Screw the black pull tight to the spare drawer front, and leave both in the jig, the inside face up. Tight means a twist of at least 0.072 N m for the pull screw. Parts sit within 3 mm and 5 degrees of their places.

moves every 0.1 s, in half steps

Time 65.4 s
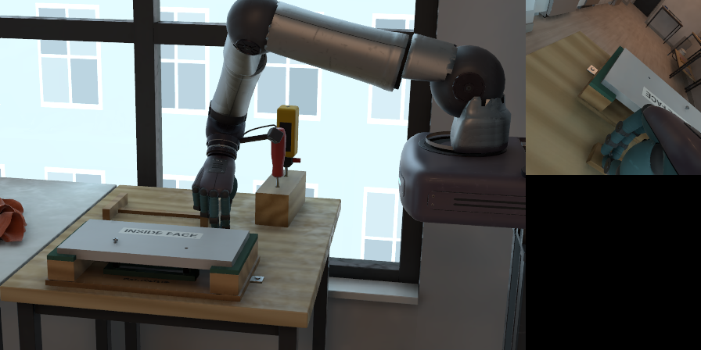C516 R483639650500600499483499401000t515540623i523553625m506556625r490540561l479540555e499536609

Rr500501497l500500498
Rl500501498
hold
R502498500r499501499l500501499
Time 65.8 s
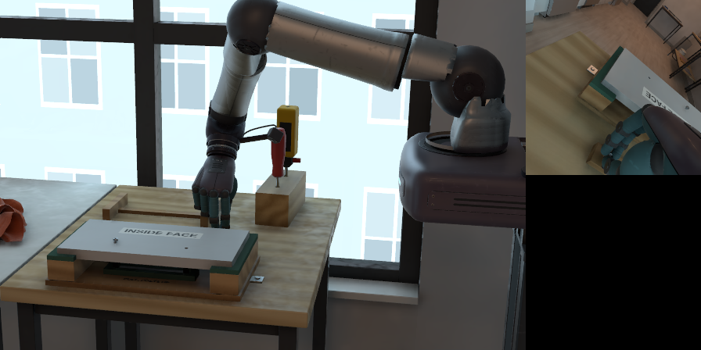C516 R483639650500600499483499401000t515540623i523553625m506556625r490541558l479541553e499536609

R502488500
R502476500
R502462500
R502448500
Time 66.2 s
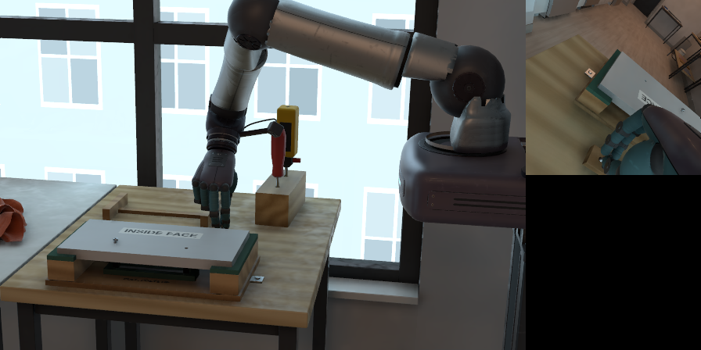C516 R483634650500600499483499401000t515540623i523553625m506556625r490542558l478541552e500534609

R500426496
R498412484
R489424457
R483448427e510460432
